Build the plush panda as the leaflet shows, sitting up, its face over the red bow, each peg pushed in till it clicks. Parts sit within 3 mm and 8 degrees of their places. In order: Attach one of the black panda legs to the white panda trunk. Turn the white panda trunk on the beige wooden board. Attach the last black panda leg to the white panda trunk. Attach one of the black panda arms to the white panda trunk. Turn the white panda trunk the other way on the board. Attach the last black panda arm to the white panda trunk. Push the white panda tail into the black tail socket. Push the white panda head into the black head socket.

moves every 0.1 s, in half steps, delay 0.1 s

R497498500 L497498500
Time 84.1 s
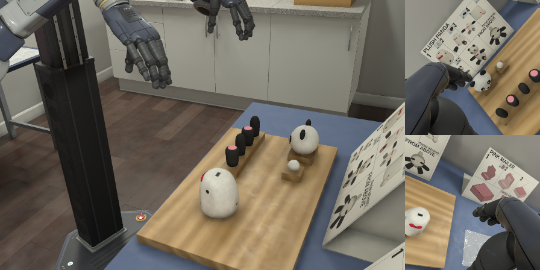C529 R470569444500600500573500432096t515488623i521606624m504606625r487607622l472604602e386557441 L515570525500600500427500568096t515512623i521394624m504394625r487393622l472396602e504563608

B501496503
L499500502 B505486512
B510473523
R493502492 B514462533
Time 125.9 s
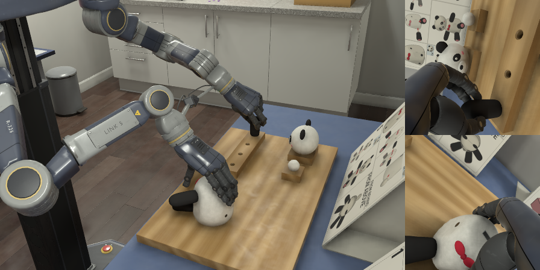C529 R500638436499600500591501458096t516487623i522606624m504606625r488607622l472605602e415608401 L535639521542584534437500578020t515472624i524437625m506437625r490457556l478458551e466600595

R497498500 Lt503472490i497515495
Rt499510501i499495501m500494500r500495500l500496502
hold
Rt500508501i500493501m500494500r500496500 L498496499
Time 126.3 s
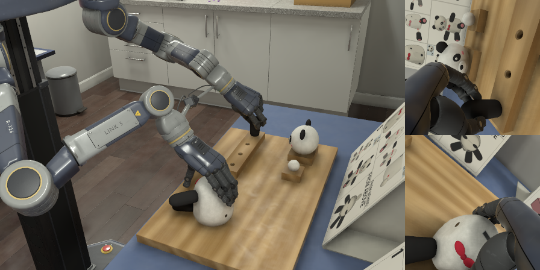C529 R500638437499600500591501458096t515490623i521604625m504605625r488605622l472603603e415608401 L535639521542584534437500578020t515472624i523436625m506437625r490457556l478458551e466600595

Rt500507500i500499500m500500501r500496500
Rt500507500m500501500r500496500
Rt500506500r500496500l500504498
Rt500507500i500499501r500496500
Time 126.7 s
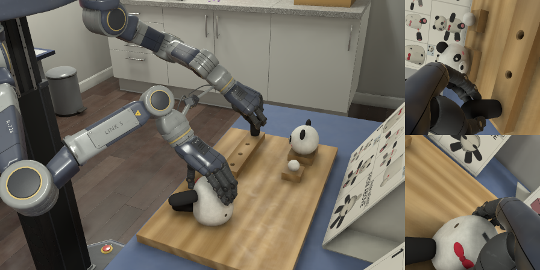C529 R500637436499600500591501458085t515503624i521602625m504603625r488598622l472601604e415608401 L535639520542584534437500578020t515472624i523436625m506437625r490457556l478458551e466600595

Rt500508500r500496500
Rt500508500r500496500
Rt500507500i500495501m500497501r500499500
Rt501518499i500489502m500493501r500499500l500499500
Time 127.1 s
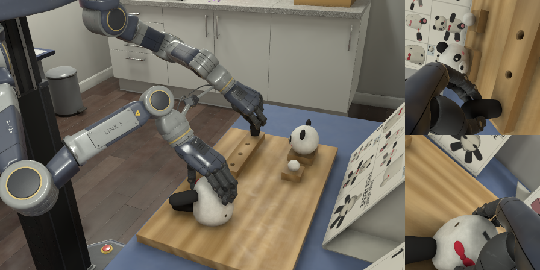C529 R500637437499600500591501458080t515508624i521602625m504603625r487596622l472604602e415608401 L535639520542584534437500578020t515472624i523436625m506437625r490457556l478458551e466600595

Rt501528496i500484503m500490501r500497500l500499501
Rt502531495i499483503 L497488500
Rt501532494i499481502m500488500r500495500 L497468500
Ri499480502 L496456486492498507500
Rr501494501 L490454464478496518500e531484487
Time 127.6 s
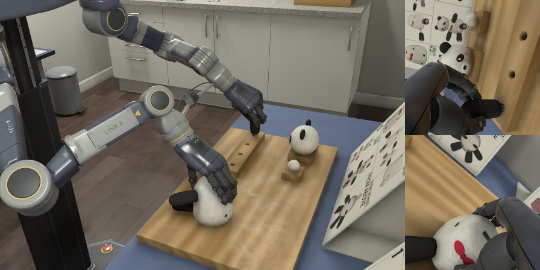C529 R500637437499600500591501458077t516509624i521601625m504602625r487595621l472604603e415608401 L535634520541585534437500577020t515472624i523436625m506437625r490457556l478458551e468598595

Rt501532494i500481502 L484462443467492528500e533492478
L481474434461490533500e528504471
L479486430458490536500
Rr500496500 L479490430458490536500
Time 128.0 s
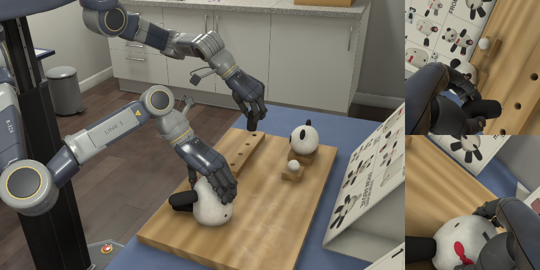C529 R500637436499600500591501458077t515509624i521601625m504601625r487595622l472603603e415608401 L531628507520597512432505573020t515472624i523436625m506437625r490457556l478458551e474598589

L479490430458490536500
L478494428458490536500
L478498428460490534500
L478502426461490533500e500530464
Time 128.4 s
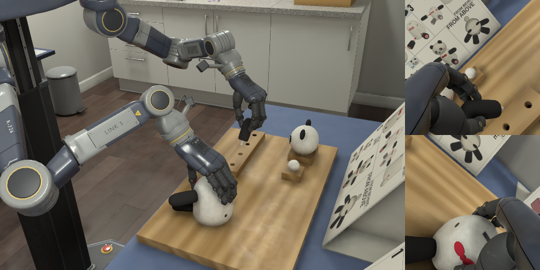C529 R500637437499600500591501458077t515509624i521601625m504601625r487595622l472603603e415608401 L526627492495599486426506567020t515472624i523436625m506437625r490457556l478458551e475603583

L477504423462490531500
R497504500 L477506423462492531500
R497506500 L478510426462492531500
R497508500 L476518427462490531500
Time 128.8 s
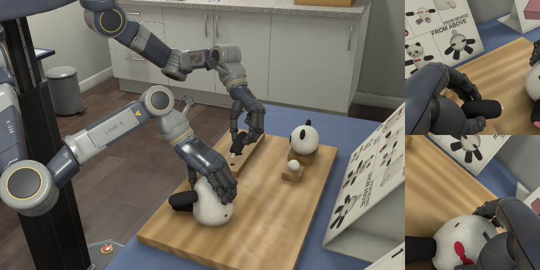C529 R500638437499600500591501458077t515509624i521601625m504601625r487595622l472603603e415608401 L520628472471584454419504559020t515472624i523436625m506437625r490457556l478458551e473613572

R497510500 L482524437466490529500
L488526454474494523500e480526474
L493520474484496513500
L498510490
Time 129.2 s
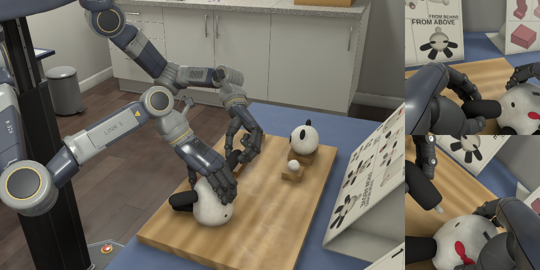C529 R500638436499600500591501458077t515509624i521601625m504602625r487595622l472603603e415608401 L517632459459565436416500554020t515472624i523436625m506437625r490457556l478458551e468620566

L500502497497498500500
hold
hold
L493500492497500500500
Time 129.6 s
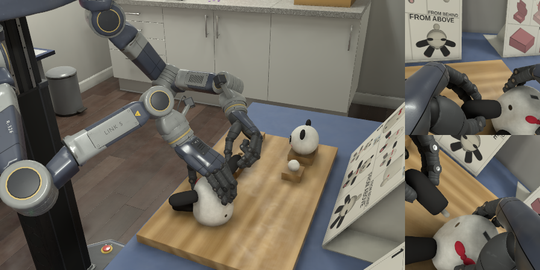C529 R500638437499600500591501458077t515509624i521601625m504602625r487595622l472603603e415608401 L516633458459563434415500553020t515472624i523436625m506437625r490457556l478458551e467620566

L488500486496498502500
Rt500533494r501495500 L490502484t504472490i498516494
L491504485
L493506487
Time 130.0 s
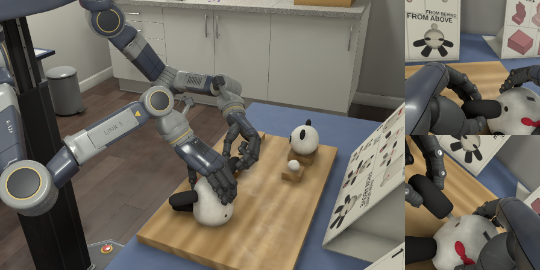C529 R500638437499600500591501458077t515509624i521601625m504602625r487595621l472603603e415608401 L515633456459561432415501552020t515472624i524437625m506437625r490457556l478458551e467621564

L494506488
L492504488
L490500487
L488500486
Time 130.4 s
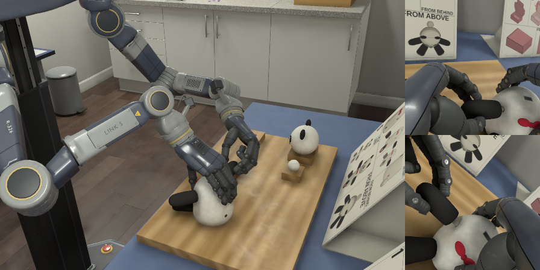C529 R500638437499600500591501458077t515509624i521601625m504602625r487595621l472603603e415608401 L513634453459561432415500552020t515472624i524437625m506437625r490457556l478458551e467622563

L490502484
L488502483
L485502483
L487504484
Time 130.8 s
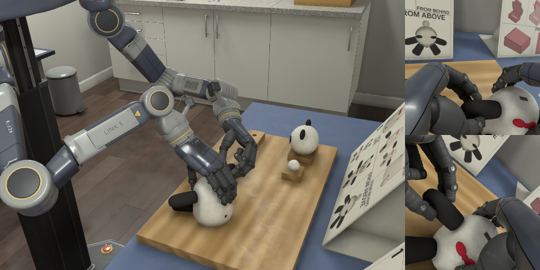C529 R500638436499600500591501457077t514509624i520601625m503602625r487595621l472603603e415608401 L512634451460561432414501552020t514472624i524437625m506437625r490457556l478458551e467622562

L487506484t506472489m499512495
L487506487500502500500
hold
L494506495
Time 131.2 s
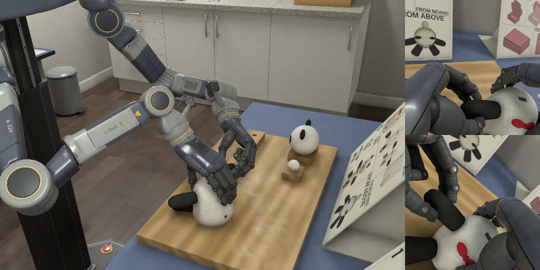C529 R500638436499600500590501457077t513509624i520601625m503602625r487595621l472603603e415608401 L512634450460561432414501552020t514472624i524437625m506437625r490457556l478458551e467622562

L497504503e503496505
L501502506
L501500506
hold
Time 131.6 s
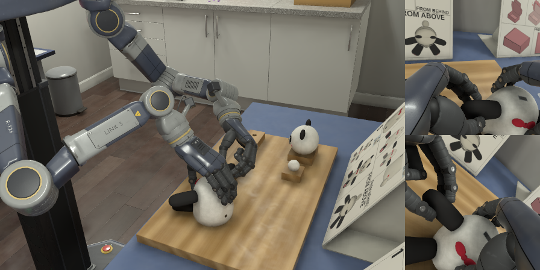C529 R500638436499600500591501458077t514509624i521601625m504602625r487595621l472603603e415608401 L512635451459561432415501552020t514472624i524437625m506437625r490457556l478458551e467621563

L500498503
hold
Rt502533494r501494501 Lt507471490
Lt505478494i498512496m500509497
L500498500t502492498i499504499m500503499
Lt500501500i500499500m500499500
Lt500502500i500498500m500498500
L502496504t500502500i500497500m500497500
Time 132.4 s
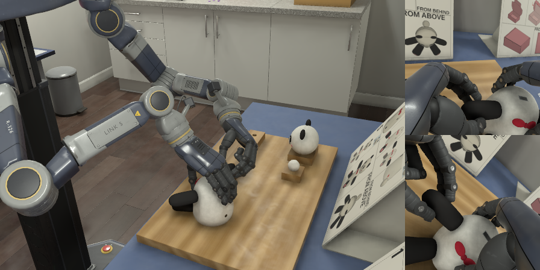C529 R500638437499600500591501458077t515509624i521601625m504602625r488595622l472603603e415608401 L512635451459561432415501552024t514474625i524436625m506436626r490457556l478458551e467621563

L509482517504502495500t500503500i500496500m500496500
L519468531509506489500t501511499i500489500m500488499r500502504l500501504
L538462538520512475500t501509500i500490500m500489500r500501504l500501503
R497508500500498500500 L554462538532518464500t500505500i500493500r500502507l501502506
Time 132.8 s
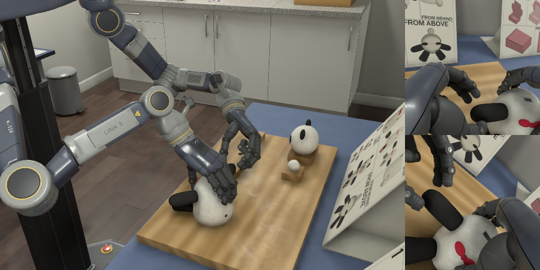C529 R500638437499600500591500458077t515509624i521601625m504602625r488595622l472603603e415608401 L516630456461567437416504555039t515482624i524428625m506427625r490458558l478459553e469619565

R496500499500486500500 L559468529537522458500i500497500l500500503e576424507
R497494497500470500500 L559478519539524452500r499500503l500500503e570424499
R497494497498452499500e475486470 L554488515540526450500r500500502l500500502e559430491
R495494496498438499500 L550494514540524450500r500500502
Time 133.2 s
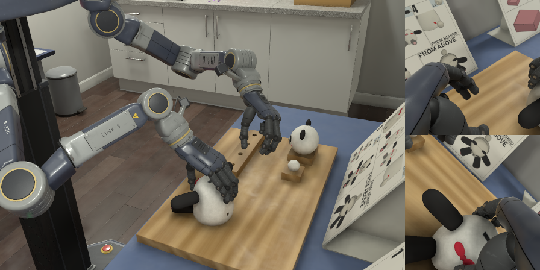C529 R500637436499600499598501478077t515509624i521601625m504601625r488595622l472603603e412607398 L532625464484593468433513573047t515484624i524423625m506423625r490459564l478460558e487601566

R495494496498432499500 L543500514541524448500m501500500
R497494497498430499500 L538508513541526448500l501500501
R497496497498430499500 L534518512541526448500r500500501
R498496496500432500500 L532526511541524448500l500501501e518470487
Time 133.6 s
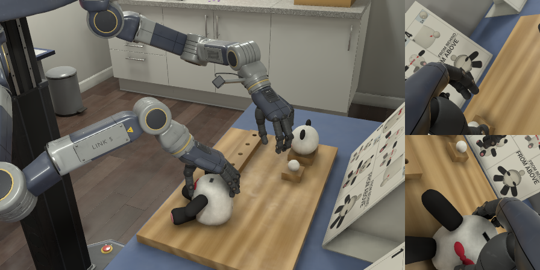C529 R499637436499600498597501524077t515509624i521600625m504601625r488595622l472603603e408603393 L542627467514599495451511586047t515484624i524423625m507423625r490459566l479460559e492593564

R498496496500432500500 L531532509538522453500e514476486
R500496497498432499500 L530540511533518459500
R500496497500432497500 L525546510520512475500
R498496499500434497500 L521548509
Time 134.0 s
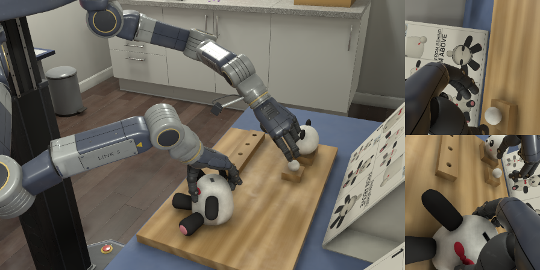C529 R499637435501600497573502569077t515509624i521600625m504601625r488595622l472603603e410598391 L550635470546588516467500594047t515484624i524423625m507423625r490460566l478461560e494589561

R498496499498446499500 L517540508
R500498500498460499500e529482505 L514532508
R497508500500478500500 L512526507
R497516500 L509520505
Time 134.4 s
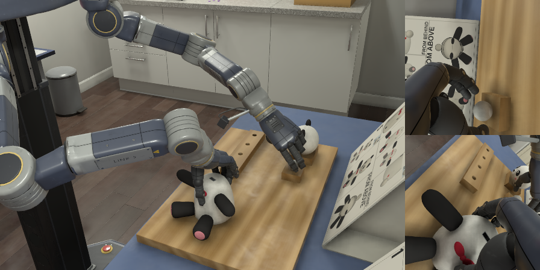C529 R500638434503600497542501591077t515509624i521601625m504601625r488595622l472603603e416595392 L555644472547587516468500595047t515484624i524423625m507423625r490460566l478461560e493593560

L502510501
R496510499
hold
hold
hold
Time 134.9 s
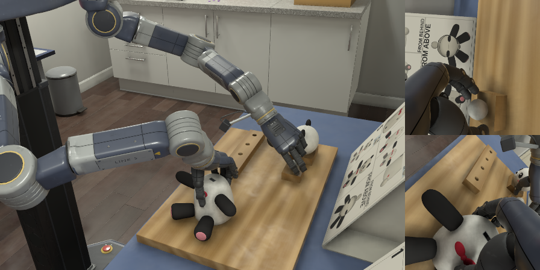C529 R500638435503600497542501591077t515509624i521600625m504601625r488595622l472603603e417595392 L555645472547587516468500595047t515484624i524423625m507423625r490460566l478461560e493594560

hold
L499498502
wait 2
L500498500
hold
Lt500496500i500504500m500505500
Lt500495500i500505500
Lt500495500i500505500m500505500
Lt500495500i500505500m500505500
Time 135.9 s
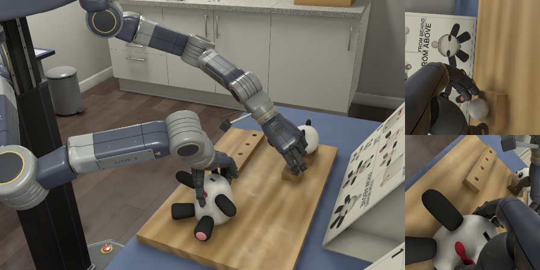C529 R500638435503600497542501591077t515509624i521600625m504601625r488595622l472603603e417595392 L556645472547587516468500595040t515481624i524426625m507426625r490460566l478461560e493593560

Lt500496500i500505500m500505500
Lt500496500i500505500m500506500
Lt500496500i500505500m500506500
Lt500495500i500505500m500506500
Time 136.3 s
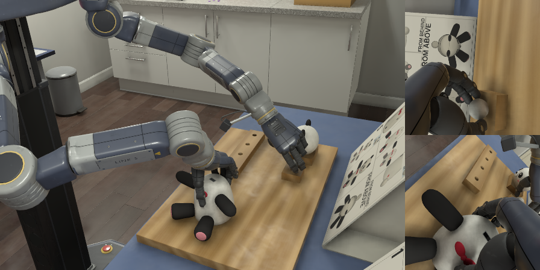C529 R500638435503600497542501591077t515509624i521600625m504601625r488595622l472603603e417595392 L556645472547587516468500595029t515476625i524432625m507433626r490460566l478461560e493593560

Lt501500500i499500500m500506500
Lt501494498i499503499m499503498
Lt502482495i499508497m499507496r500500497l501499498
Lt502473492i499512497m499510495
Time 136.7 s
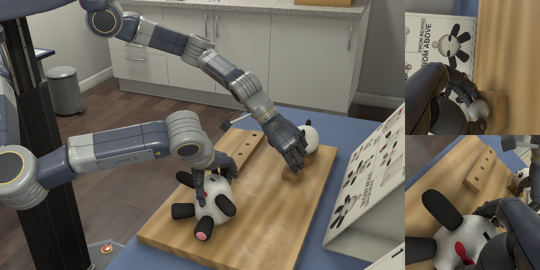C529 R500638435503600497542501591077t515509624i521600625m504601625r488595622l472603603e417595392 L556645472547587516468500595024t515475624i523434625m506437625r490460566l478461560e493593560

L499496502t502475492i499512497r500500497l501499497
L497478500t502476492i498513496m500510496r500500497
L496460499497500503500i497515495m500511496r500500497l500500498e510476503
L483458492487496523500t502476492r500500497l500500498
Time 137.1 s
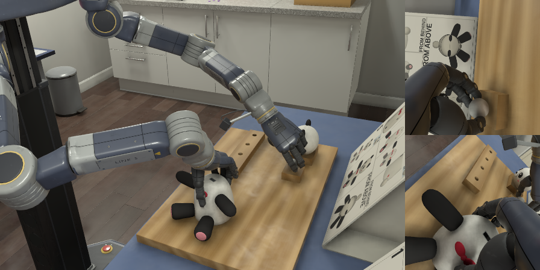C529 R500638435503600497542501591077t515509624i521600625m504601625r488595622l472603603e417595392 L556643472547587516468500595021t515472624i525434626m506438625r490459562l479460557e493593560

L470464486476490542500
L463480483469488555500t502475491m500511495r500500497l500499498
L461494482467488558500l500499498
L459504480465488559500t502473490i498516495r500499497l500499498
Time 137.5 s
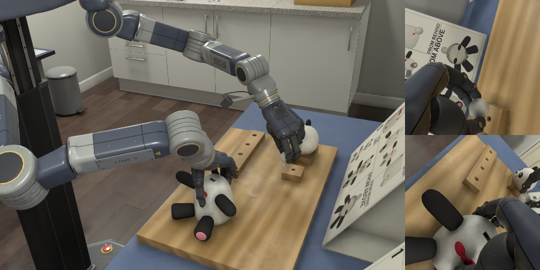C529 R500638435503600497542501591077t515509624i521600625m504601625r488595622l472603603e417595392 L548637469515599501460506591021t515472624i524434625m506438625r490460559l479459554e493592561

L457508481467488558500m499512495l500499498
L455512479467488558500
L454516481467488558500r499499499e479540488
L452522480468488556500e476542488
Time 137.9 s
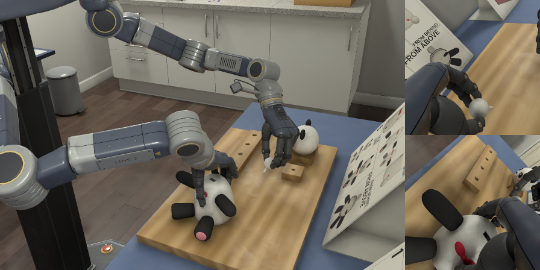C529 R500638435503600497542501591077t515509624i521600625m504601625r488595622l472603603e416595392 L538638464478595478450508586021t514472624i524434625m506438625r490459557l478458552e490599559

L451526478468488556500e470548483
L450530473468488556500e466550475
L454534468470490553500
L464532468477492541500
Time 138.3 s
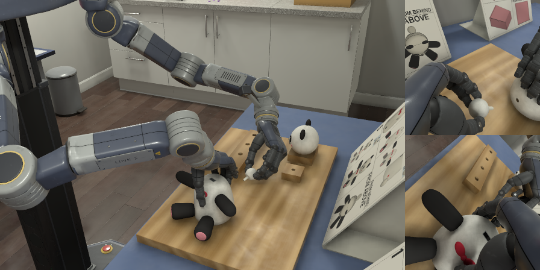C529 R500638435503600497542501591077t515509624i521600625m504601625r488595622l472603603e417595392 L527643458444569454440504580021t514472624i524434625m506438625r490458556l478458551e484609556

L476524473483494527500
L487514484492496514500
hold
Lt504474491r500499500l500500499
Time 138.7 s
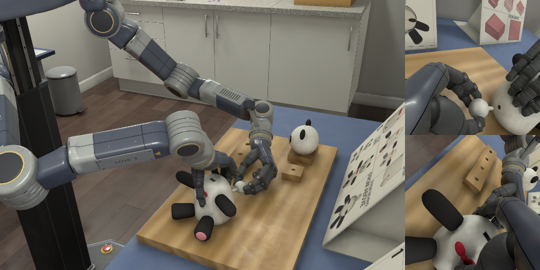C529 R500638435503600497542501591077t515509624i521601625m504601625r488595622l472603603e417595392 L520648452433548443435500576021t514472624i524434625m506438625r490458556l478458551e479615550

hold
L498498499
L494500495500496500500
L488502490500492500500
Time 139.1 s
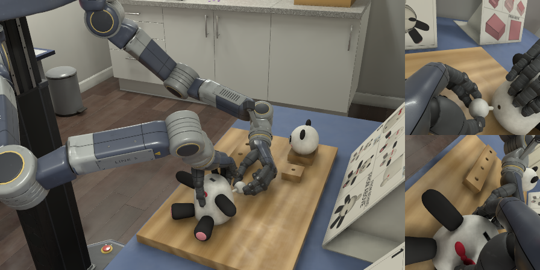C529 R500638435503600497542501591077t515509624i521600625m504601625r488595622l472603603e417595392 L521647452433548443435500576021t514472624i524434625m506438625r490457556l478458551e479615550

L484502487
L486502489
L490502490
L489502491
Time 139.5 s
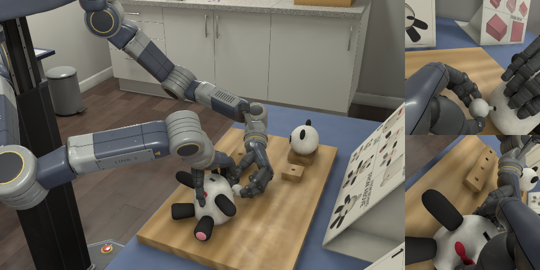C529 R500638435503600497542501591077t515509624i521600625m504601625r488595622l472603603e417595392 L518648449435548441433500574021t514472624i524434625m506438625r490457556l478458551e477617551

L488500490
L488500490
L486498489
L483498489
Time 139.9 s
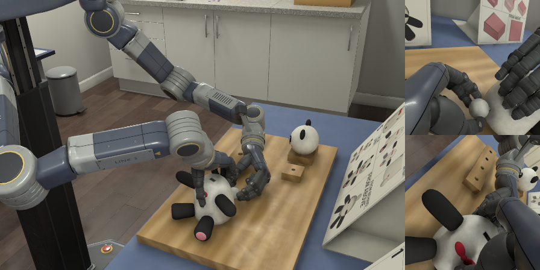C529 R500638435503600497542501591077t515509624i521601625m504601625r488595622l472603603e417595392 L516648447435548441433500574021t514472624i524434625m506438625r490457556l478458551e476617550

L484498487
R497510500 L481500485
L478500485
Rt501534494i499482502m500491500r501496500 L480500487t506473490i497516494m500511495
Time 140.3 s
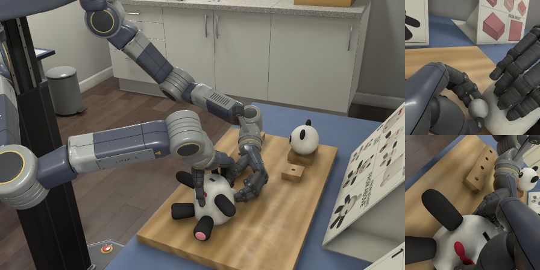C529 R500638435503600497542502591077t516508624i521600625m504601625r488594622l472603603e416595392 L515648446436549440432500573021t513472624i524435625m506438625r490457556l478458551e475618551

hold
L483500489
L489500494e506496499
L496500502499502502500
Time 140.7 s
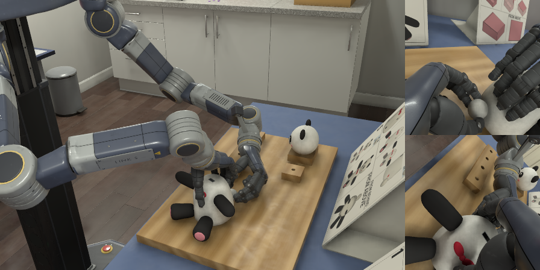C529 R500638434503600497542502591077t516508624i521600625m504600625r488594622l472603603e416595392 L514648446436549441432500573021t513472624i524435625m505438625r490457556l478458551e475618551

L500500503
L502500504
L502500504
hold
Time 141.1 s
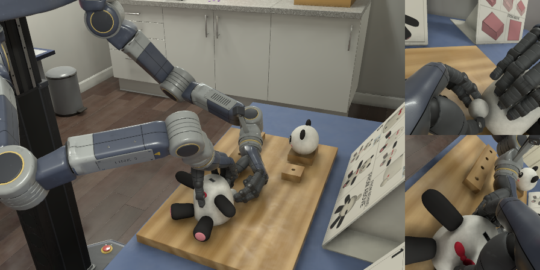C529 R500638434503600497542501591077t515508624i521600625m504601625r488594621l472603603e417595392 L515648446435548441433500574021t514472624i524435625m506438625r490457556l478458551e476618551

hold
Lt502486497i499509498m500505498
Lt499500500i500501500m500501500
L500498503t500501500i500499500m500499500
L503496505t500502500i499497500m500497500
L516484518505498497500t500503499i499497499m500496499
L533468532512498492500t500507500i500493500m500491500r500501502l500501501
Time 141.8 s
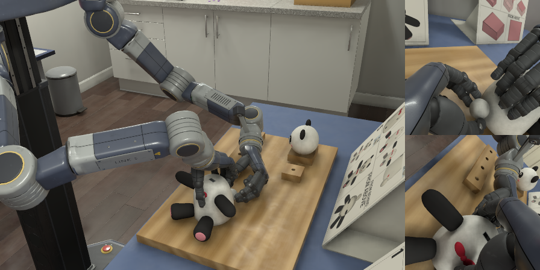C529 R500638434503600497542501591077t515508624i521600625m504601625r488594621l472603603e417595392 L515648447435548441433500574025t514474624i524432626m506436625r490457556l478458551e476617551

L549448547520496485500t501514500i500485500m500483500r500502504l501503503
R499508502500504500500 L559432558528492478500t501520500i500479500m500477500r500501503l500501504e542444547
R497500503500516500500 L562424560533490475500t501524500i500475500m500475500r500501506l501501503e548430549
R497492503500530500500 L561422559536490475500t500524499i500478499m500475500l501500505e548422539
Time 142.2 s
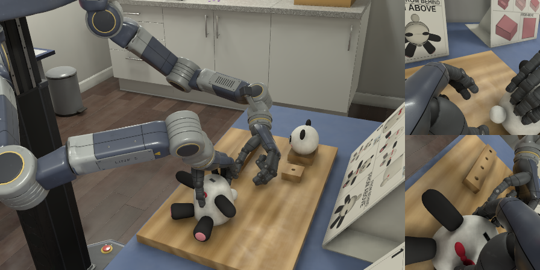C529 R500638434503600497543502590077t515508624i521600625m504601625r488594621l472603603e416595392 L526638456444563446429497571056t515488624i524417626m506418625r490459559l478461553e482610559

R497492503500546500500 L559420558536490475500r500501505e546416529
R497494503500560500500 L557422556537490473500i500495499r500500502l500500504e541412523
R495496506498566499500 L556436555542490470500r500500502l500500502e537410514
R498496506500568497500 L556452555545488467500r500500501
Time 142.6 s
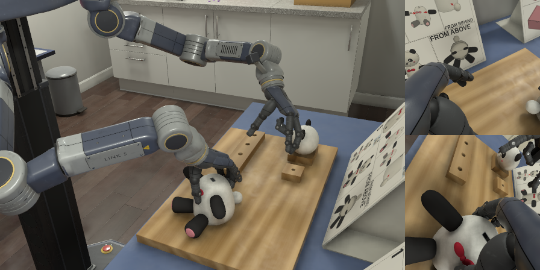C529 R500637435501600496570502572077t515508624i521600625m504601625r488594621l472603603e411597390 L540623470462585463423493563096t515512623i524394624m506394625r490460565l479461559e492592566

R501496506501568498500 L556472552549486465500
R501498506500568500500 L555490549553486463500
R502498504500566500500 L552502547555486460500e520442475
R502498504500566500500 L549514544553486460500e517456470
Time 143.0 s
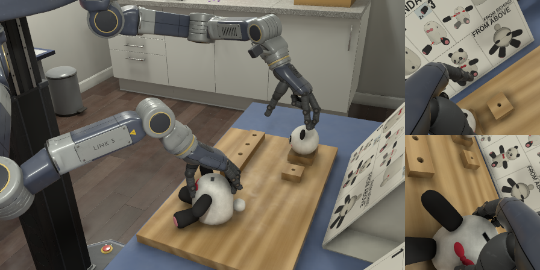C529 R500637436499600495596502528077t515508624i521600625m504601625r488594621l472603603e409600391 L554616483489599495415494552096t515512623i524395625m506393625r490460566l478461560e497575566

R500496503499568502500 L540538540541490468500e510482475
R500496503499566502500 L529560534528494478500
R500498503498552499500 L517568527514496488500
R500500503498538499500 L508562519
